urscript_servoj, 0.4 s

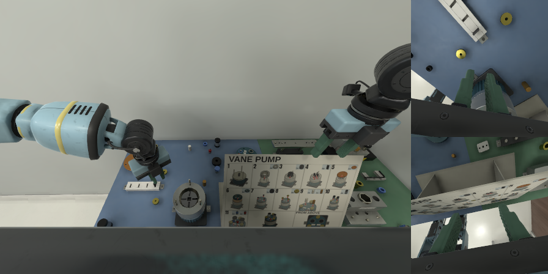R joints 109 71 -86 125 102 -100 55, 333 -324 319, 0 0 -100, 1 -100 0, 59. L joints 108 39 -119 120 -94 66 -65, 357 170 141, -1 -1 -100, 58 -81 1, 18. Torso joints 516. Base. Head 0 46. Camera 94 0 622, 70 0 -72, 0 -100 0
servoj([1.9051, 1.2376, -1.4952, 2.1894, 1.7819, -1.7464, 0.9681]) # right
rq_move(117) # right
servoj([1.8880, 0.6881, -2.0785, 2.0958, -1.6348, 1.1529, -1.1341]) # left
rq_move(212) # left
set_torso([0.516])
set_base([0.000, 0.000, 0.0000])
set_head([0.0000, 0.8003])

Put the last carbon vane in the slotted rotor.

servoj([1.9105, 1.2393, -1.4914, 2.1917, 1.7844, -1.7493, 0.9694]) # right
servoj([1.8771, 0.7280, -2.1308, 2.0294, -1.6495, 1.1061, -1.5302]) # left
set_torso([0.515])
set_base([0.000, 0.000, -0.0003])
